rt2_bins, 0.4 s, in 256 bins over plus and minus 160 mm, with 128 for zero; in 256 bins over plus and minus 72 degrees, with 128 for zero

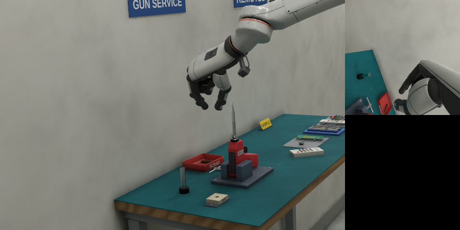R 604 77 1028, 26 -48 -84, 93 37 7, 5, tips 21 47 177, 22 86 178, 8 62 106, -14 57 94, -31 55 84. Base. Camera -253 1314 1305, 62 -76 -20, -78 -62 -7

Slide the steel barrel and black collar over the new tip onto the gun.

0 153 172 79 112 123 119 245 128 128 128 128 128 128 128 128 128 128 128 128 128 128 128 128 128 128
